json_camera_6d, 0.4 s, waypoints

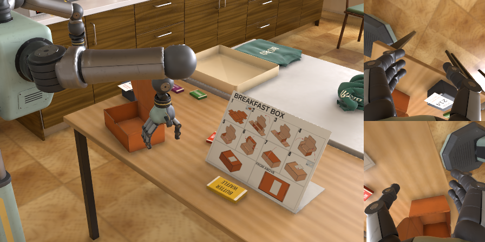R -73 66 1607, -3 85 52, -92 18 -35, 100, tips 0 -60 145, 23 58 147, 0 58 147, -23 58 147. L -490 -231 2118, 0 88 47, 36 -44 82, 75, tips 0 47 145, 23 -45 146, 0 -46 146, -23 -46 147. Base. Camera 1011, 0 -86 -51
{"right": {"position": [-0.073, 0.066, 1.607], "rotation": [0.393, 0.489, -0.779, -0.919, 0.181, -0.350], "gripper": 0.100, "thumb": [0.000, -0.060, 0.145], "index": [0.023, 0.058, 0.147], "middle": [0.000, 0.058, 0.147], "ring": [-0.023, 0.058, 0.147]}, "left": {"position": [-0.490, -0.231, 2.118], "rotation": [-0.933, -0.167, 0.320, 0.361, -0.441, 0.822], "gripper": 0.075, "thumb": [0.000, 0.047, 0.145], "index": [0.023, -0.045, 0.146], "middle": [0.000, -0.046, 0.146], "ring": [-0.023, -0.046, 0.147]}, "base": [0.000, 0.000, 0.000]}

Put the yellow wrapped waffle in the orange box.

{"right": {"position": [-0.040, 0.086, 1.572], "rotation": [0.757, 0.345, -0.555, -0.653, 0.373, -0.659], "gripper": 0.101, "thumb": [0.000, -0.061, 0.145], "index": [0.023, 0.058, 0.147], "middle": [0.000, 0.057, 0.147], "ring": [-0.023, 0.058, 0.147]}, "left": {"position": [-0.515, -0.242, 2.141], "rotation": [-0.890, -0.226, 0.395, 0.455, -0.443, 0.772], "gripper": 0.076, "thumb": [0.000, 0.048, 0.145], "index": [0.023, -0.046, 0.146], "middle": [0.000, -0.045, 0.147], "ring": [-0.023, -0.045, 0.147]}, "base": [0.000, 0.000, 0.000]}
